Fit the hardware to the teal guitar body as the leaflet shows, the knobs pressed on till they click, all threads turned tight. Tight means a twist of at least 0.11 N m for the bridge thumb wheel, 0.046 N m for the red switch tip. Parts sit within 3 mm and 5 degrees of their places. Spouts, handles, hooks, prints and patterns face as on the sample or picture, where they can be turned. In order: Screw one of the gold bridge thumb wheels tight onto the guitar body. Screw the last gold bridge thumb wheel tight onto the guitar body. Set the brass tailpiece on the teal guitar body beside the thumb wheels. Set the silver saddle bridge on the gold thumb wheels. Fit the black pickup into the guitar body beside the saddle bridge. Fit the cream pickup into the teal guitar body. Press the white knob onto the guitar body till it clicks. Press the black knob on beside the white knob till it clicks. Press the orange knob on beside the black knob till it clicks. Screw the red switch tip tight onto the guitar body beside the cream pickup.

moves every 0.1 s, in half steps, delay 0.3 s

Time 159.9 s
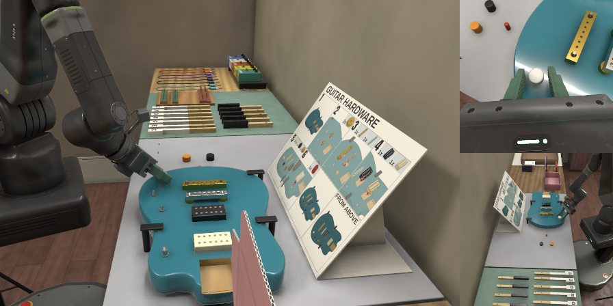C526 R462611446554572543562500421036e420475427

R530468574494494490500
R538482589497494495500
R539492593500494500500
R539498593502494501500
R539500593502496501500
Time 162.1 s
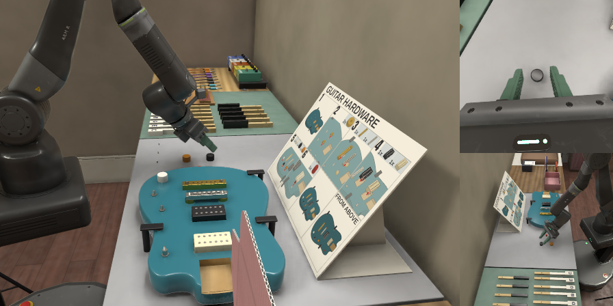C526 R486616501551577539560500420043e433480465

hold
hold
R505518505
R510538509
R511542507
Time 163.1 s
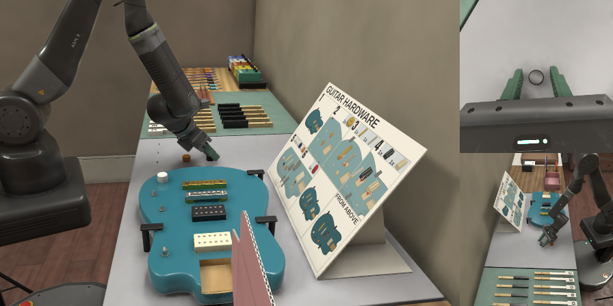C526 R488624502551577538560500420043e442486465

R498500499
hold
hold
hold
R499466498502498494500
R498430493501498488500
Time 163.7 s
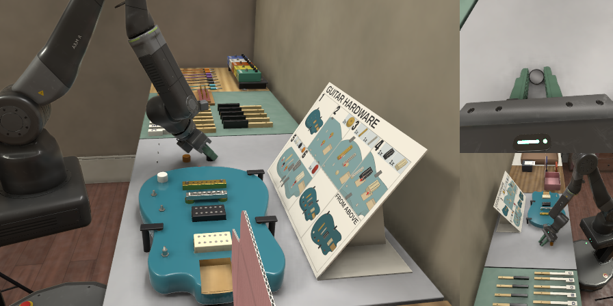C526 R488624502552576539560500420023e444487465

R490410477502498484500
R484410458505496483500
R476428436504500486500
R469452415500506494500
R464476403498510499500
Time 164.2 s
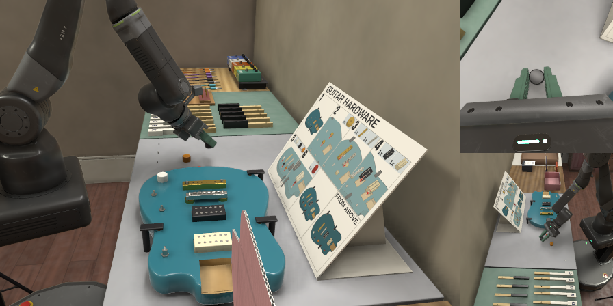C526 R486610499558571541561496421023e433479461

R461490398498512501500
R461498398497514503500
R461502398497516505500
R462502396498518508500
R462502396498518506500
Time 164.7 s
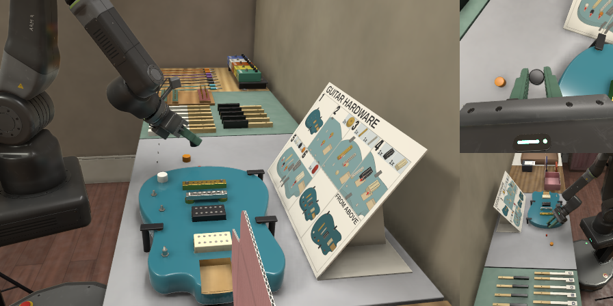C526 R477601475563568537555494417023e414470449

R462506396498520506500
R462508396498522508500
R466510404498520508500
R469516417500518508500
R475522437502516509500
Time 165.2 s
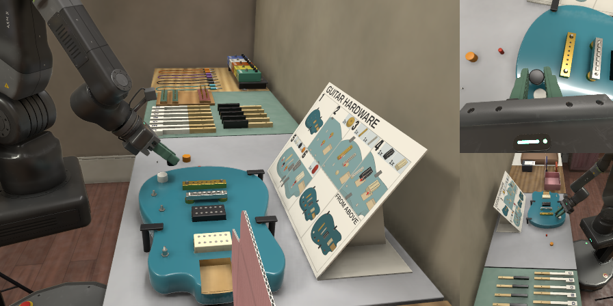C526 R467601447564572526541496409023e405468440

R484524458504512509500
R493518479
R497506495499502502500
R499500502
hold
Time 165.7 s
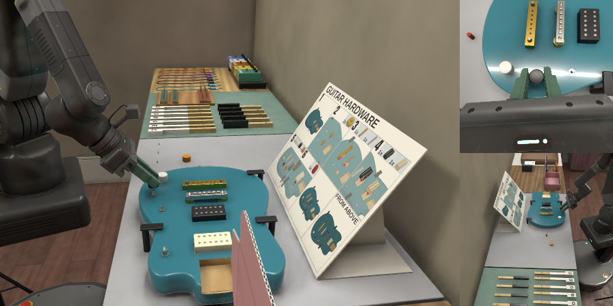C526 R460606429562576519529500404023e405469432

hold
R500504500
R500508500
R500512500
R499512502
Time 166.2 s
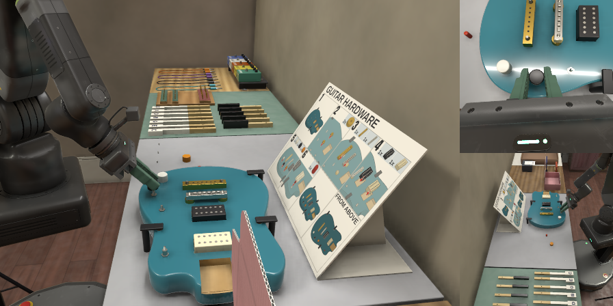C526 R460607429562577518528500404023e406469431

R499508502
hold
hold
hold
R498504499
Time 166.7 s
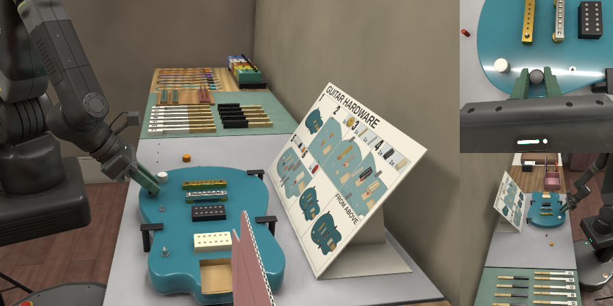C526 R460609429562576518528500404023e410471428

R498510499
R498514499
R498514499
R498516499
R498520499
hold
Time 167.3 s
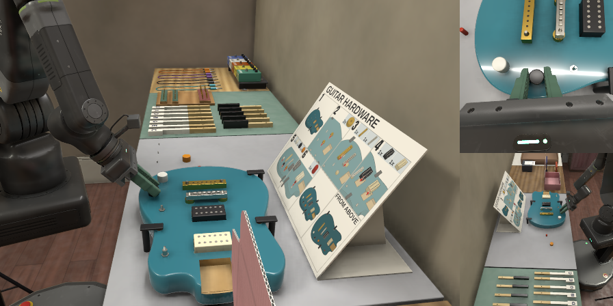C526 R460611429562576519528500404023e413472425

hold
R498514499
R498508499
R498502499
R498496499
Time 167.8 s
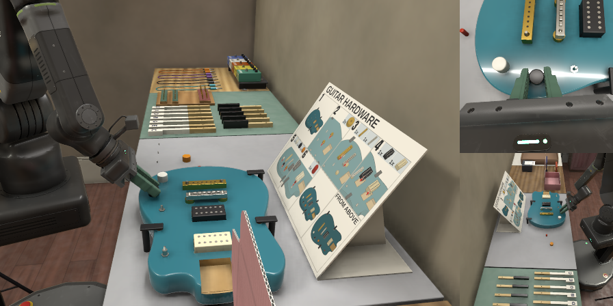C526 R460611429564575519528500404023e414473423

R498494499
hold
hold
R498496499500500500513
R498498499
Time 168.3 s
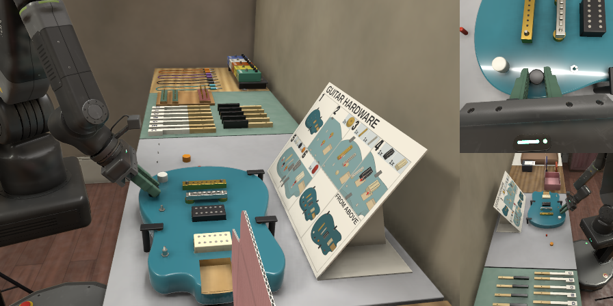C526 R460611429562577518528500404023e412472425

hold
hold
hold
hold
hold
hold
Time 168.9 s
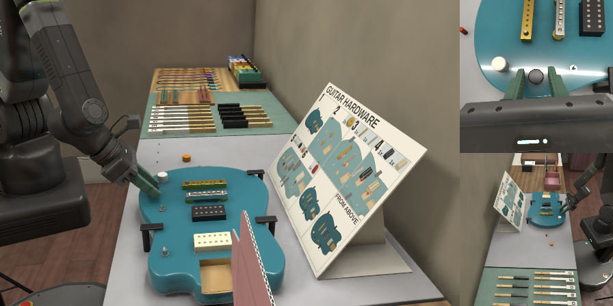C526 R460611429562577518528500404036e412472425

hold
hold
R499502502
R499502504
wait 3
R503464505492500490500
R506434516488496482507
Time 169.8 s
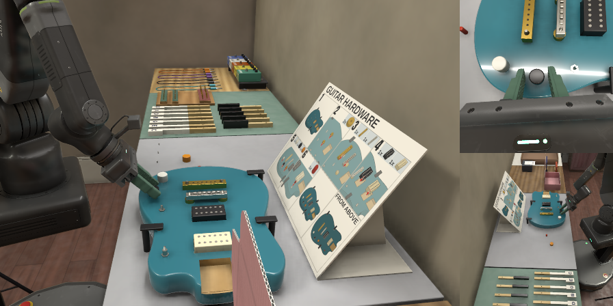C526 R460611429561577518528500404036e413472425

R506434553490486483500
R511454588493478488500
R514476609498472493500
R512488615501468496500
R512496615502468499500
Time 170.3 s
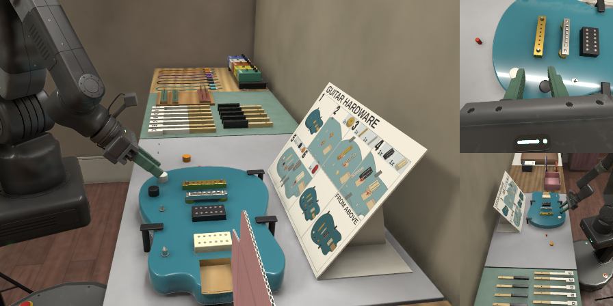C526 R462600437568571518534491407036e400467436

R512500617502468501500
R512506617501468502500
R512510615501470502500
R511522613503474505500
R509536606502476509500
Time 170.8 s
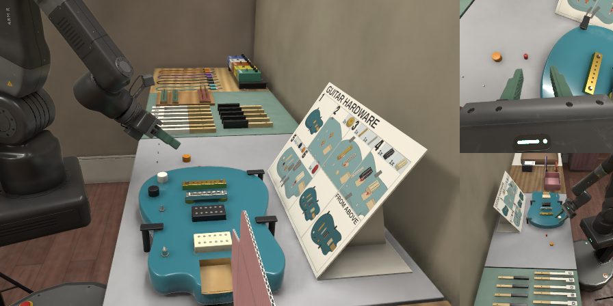C526 R465597468562570536559490420043e399466445

R508552587501482513500
R506564564500488516500
R503562536498494516500
R498550516497498512500
R497528503
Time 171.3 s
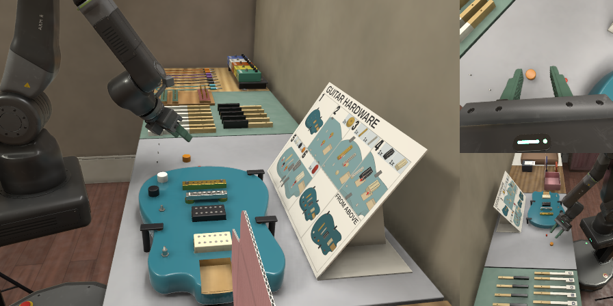C526 R468607495547574548575495434043e415471456

R498510499
hold
hold
hold
hold
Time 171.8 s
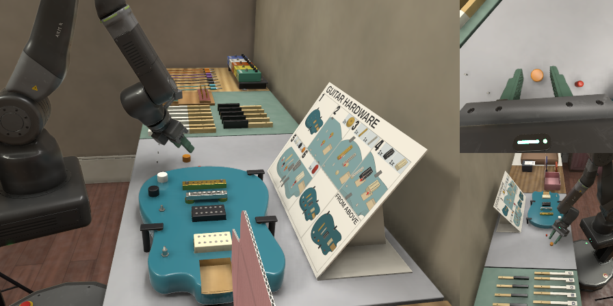C526 R468616498541578548576499435043e428477461

R499498498
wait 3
R505518505
R511538511
R510542509
R501532502500500500460
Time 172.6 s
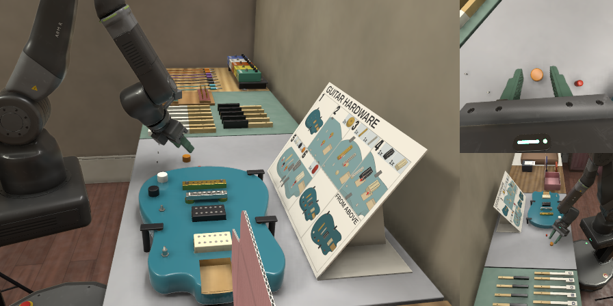C526 R468616498541578548576499435043e428477461

R496518499502500501460
R496506499502498501460
hold
hold
R498500499498500499476
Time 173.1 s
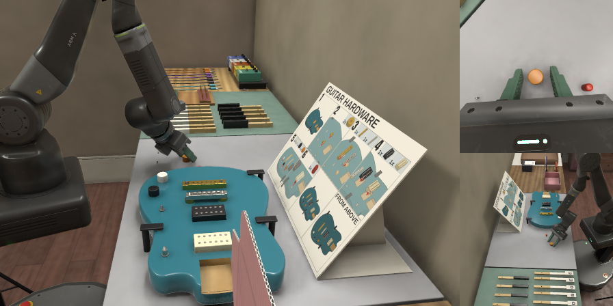C526 R469624500541578548576500435043e441485462

hold
hold
hold
R500468500502500494500
R502434494504502486500
R499414479505504483500
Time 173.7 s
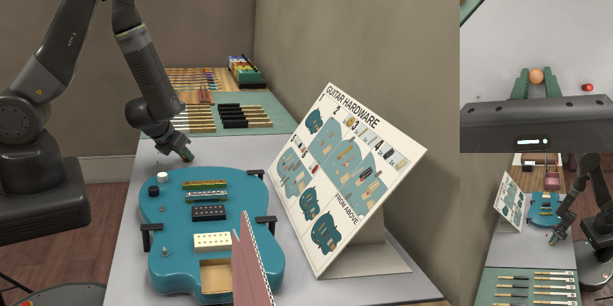C526 R469624500541578548577500436023e441485462

R500414461506506485500
R501428436505514489500
R500448415502520492500
R499470402501524498500
R499488396499526504500
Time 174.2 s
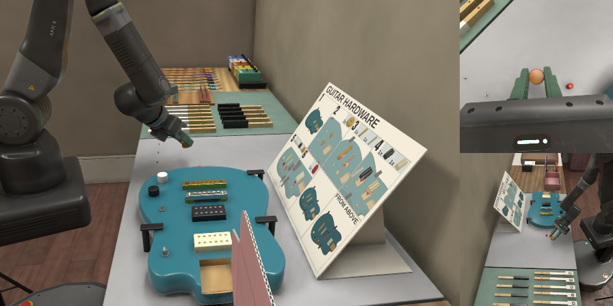C526 R470608495550571549574494434023e423474456

R500498394498528506500
R498502394498530506500
R496502391500530506500
R496502391500528506500
R498502394498528506500
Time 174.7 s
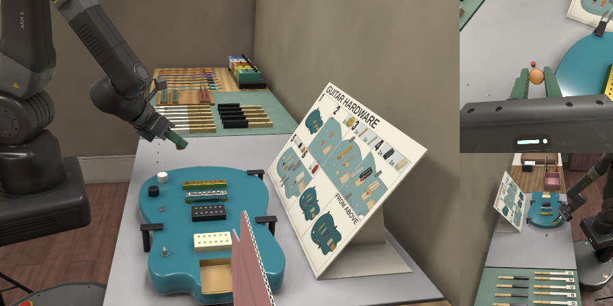C526 R470601469560570538558494419023e408468446

R498504394498528506500
R498506394498528506500
R497508396498526506500
R497510404498522506500
R498514417500520506500
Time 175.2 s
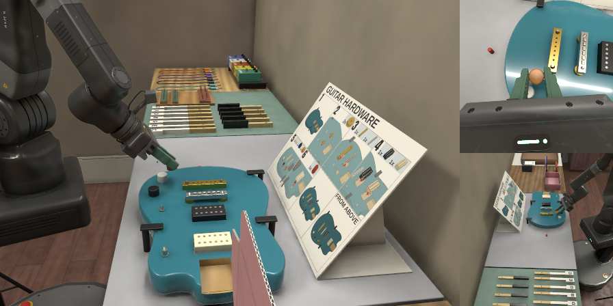C526 R469601440564573522536497407023e404468438

R498520439500516506500
R498524462502510507500
R499516481
hold
hold
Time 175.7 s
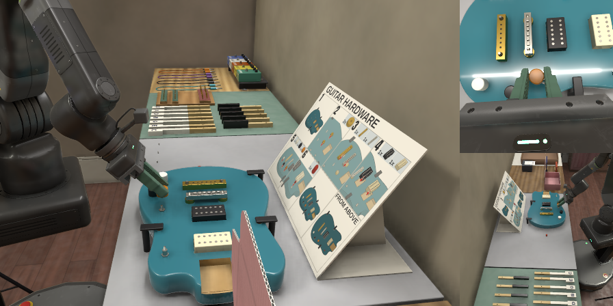C526 R468604416563577510517499401023e407470430

hold
hold
hold
R499500504
hold
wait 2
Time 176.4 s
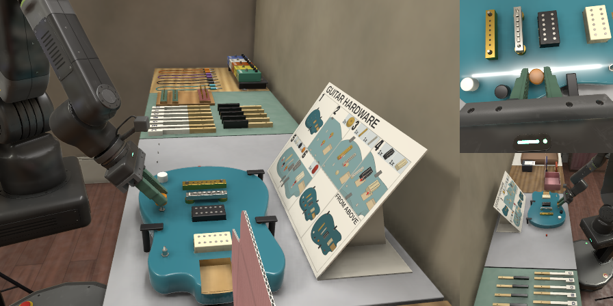C526 R468606414562578510515500401023e409471427

R499504502
R499510502
R498512501
R498510499
R499506502
R499502502
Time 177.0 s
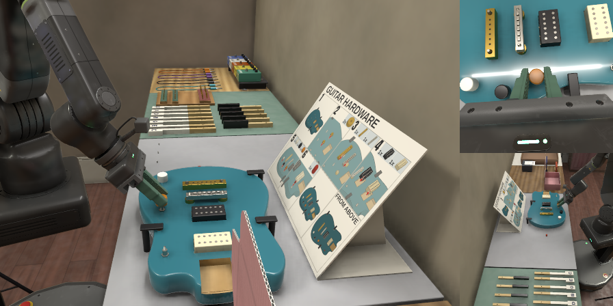C526 R468608414562578510515500401023e410471426

hold
hold
R499506502
R499512502
R500514500
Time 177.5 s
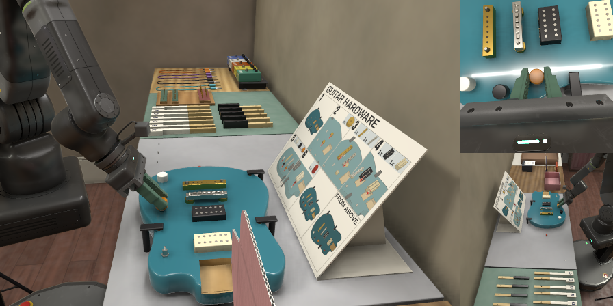C526 R468609414562578510515500401023e412472425

R498512501
R499516502
R499520502
R499522502
R499522502499502504500
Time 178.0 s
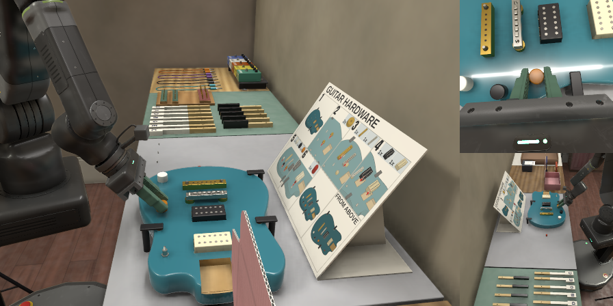C526 R468611414563577510515500401023e414473422

hold
hold
R499516502
R499508502
R499502502
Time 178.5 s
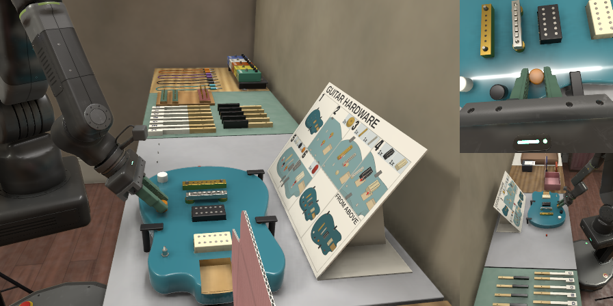C526 R468611414564576509515500401023e414474421

R499496502
hold
R499494502
hold
hold
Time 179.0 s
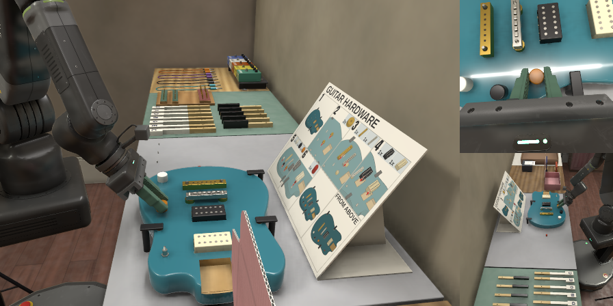C526 R468611414562578509514500401023e413473423

R499496502500500500513
R499498502
hold
R499500502
hold
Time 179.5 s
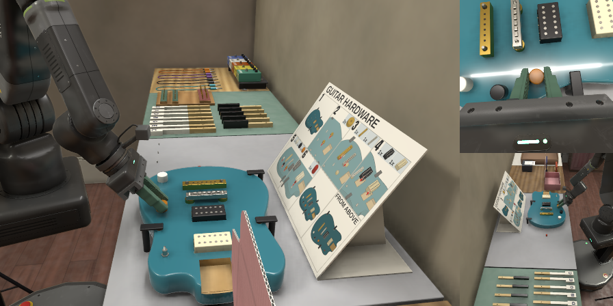C526 R468611414562578509514500401023e414473423

R498500501
hold
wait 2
R502464507496496493500
R506434516491492487494
R508436548496480493500
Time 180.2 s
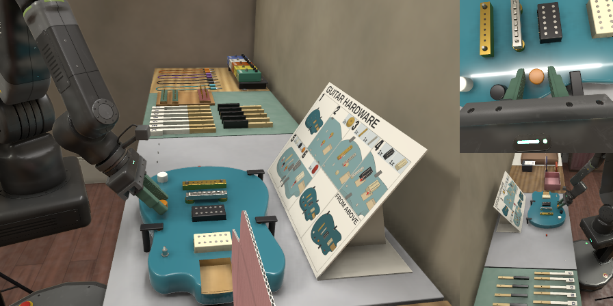C526 R468611414562578509514500401036e414473423

R513458574501468502500
R516478585504464509500
R514492585503464513500
R515498583502464517500
R513500582499466518500
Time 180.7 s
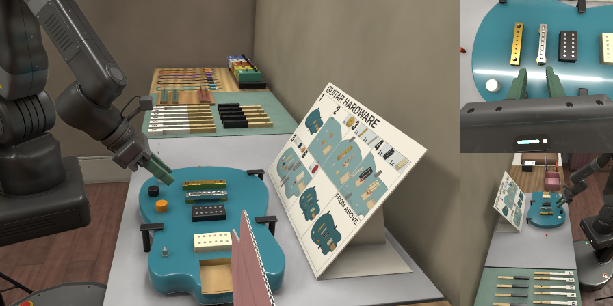C526 R470599426562576519532497405030e402468435

R511502582495468519500
R510502579493468519500
R512504580489468518500
R512506580485470519500
R514508580481472518500
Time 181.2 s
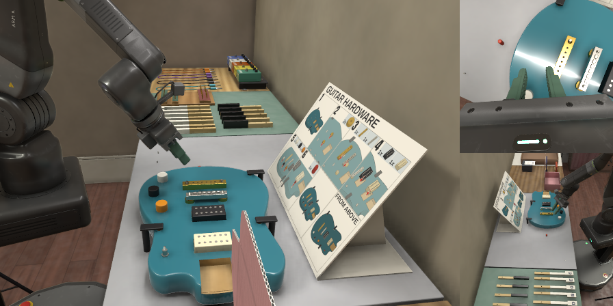C526 R474598448540585534560504420030e404468444

R512514578479474517500
R511524573475478516500
R513532568473480516500
R512542557471484515500
R507552543470490513500
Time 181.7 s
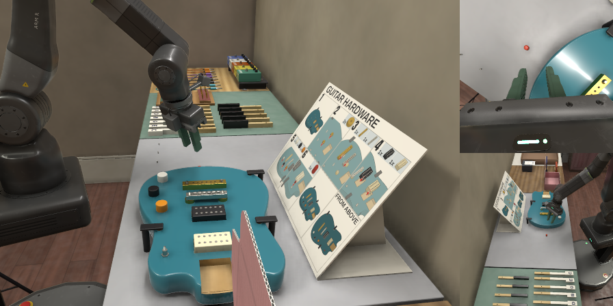C526 R477601469516595526579504438030e412470455

R503554526477494510500
R499546510485496508500
R498526499493498504500
hold
R498498499
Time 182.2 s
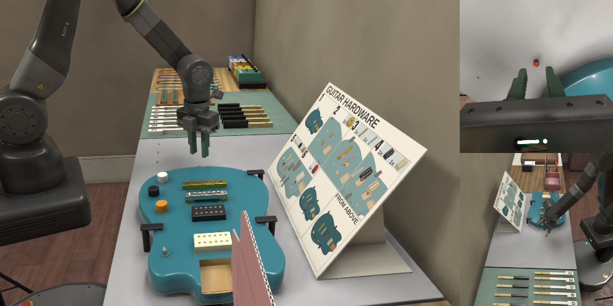C526 R480614481501600502585500447030e426478471

hold
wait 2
R499498498
R497498495
hold
hold
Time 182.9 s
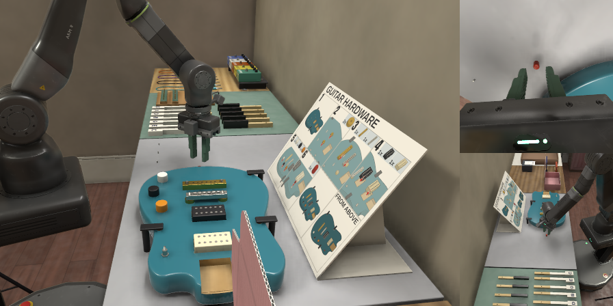C526 R480616481500600500585500448030e429480474

hold
R498518501
R498538501
R499542502
R500532500500500500470
R498518499
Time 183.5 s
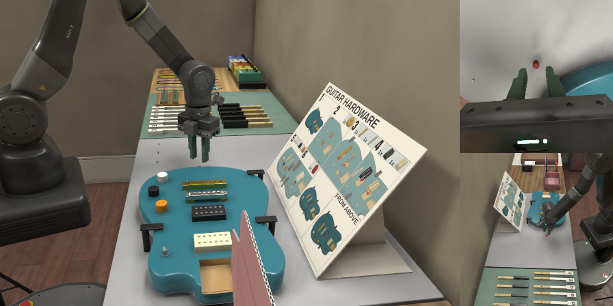C526 R480618481500600500585500448030e430481474

R498506499
hold
hold
hold
hold
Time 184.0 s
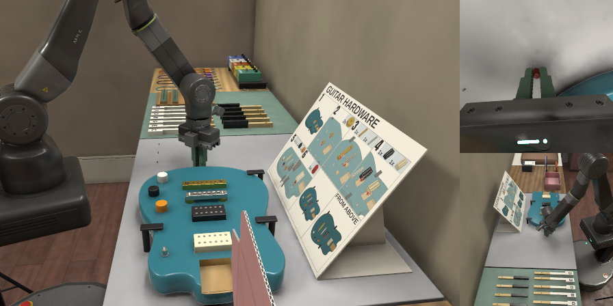C526 R480625481500600500585500448011e436485477

R499466498503498495500
R502430494506496487500
R500408477506490485500
R499408458504484486500
R498424431501488490500
R495446410498492493500
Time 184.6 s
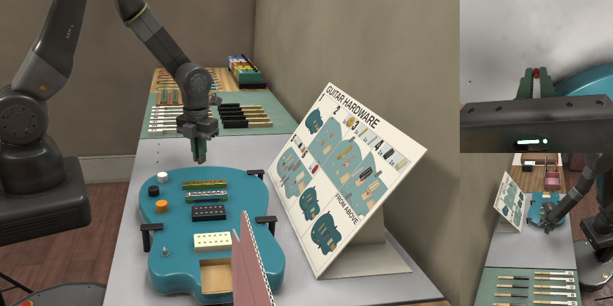C526 R480615480506600503586496450010e429480473

R495472397496496499500
R492488392495500505500
R493498388494502507500
R491500388494500507500
R491500388495500505500
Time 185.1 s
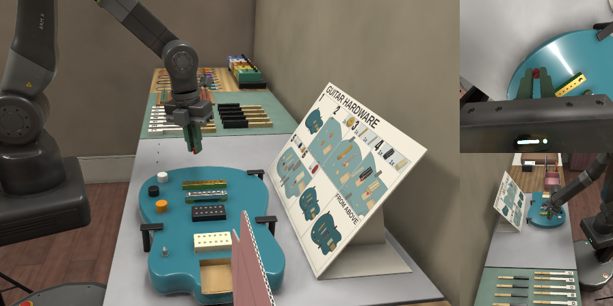C526 R479600458512599504590491457010e414471458

R493500388497502505500
R493500388497502505500
R490502390497502505500
R492502390497502505500
R493502388
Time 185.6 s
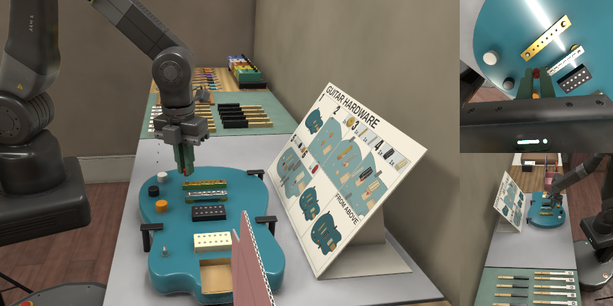C526 R477600428506600501590495457010e416471448

R493504388497498503500
R492504390
R492508398499498504500
R493514411
R495520434499502504500
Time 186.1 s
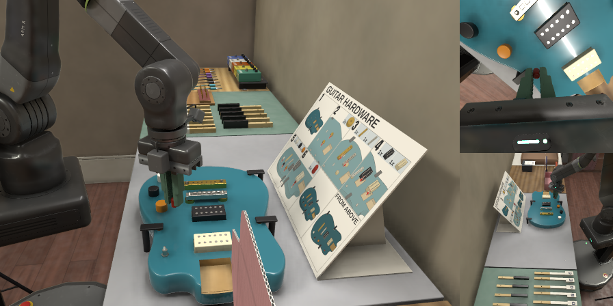C526 R475601398503600500590497457010e420473435

R495522457501504504500
R497514479
hold
hold
hold
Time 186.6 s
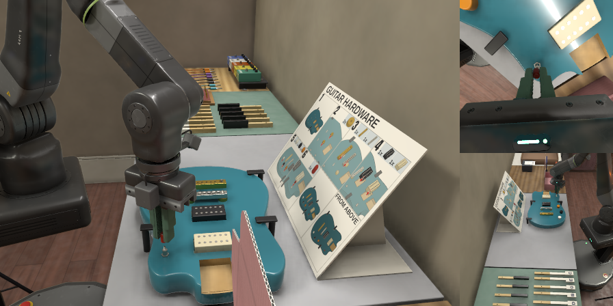C526 R474605379500600501590501456010e427479423

hold
hold
hold
R499500504
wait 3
R498504501
